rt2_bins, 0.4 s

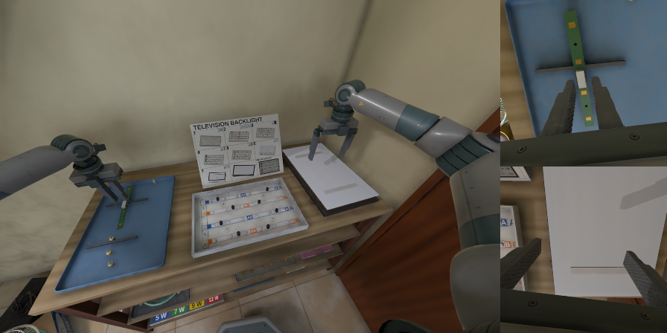R 660 -414 174, 0 0 -100, 0 -100 0, 128. L 635 456 68, 8 1 -100, 15 -99 0, 26. Base. Camera 139 -11 610, 75 -10 -66, -14 -99 0

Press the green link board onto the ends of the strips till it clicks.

0 128 128 128 128 128 128 0 128 129 125 128 128 129 204 128 128 128
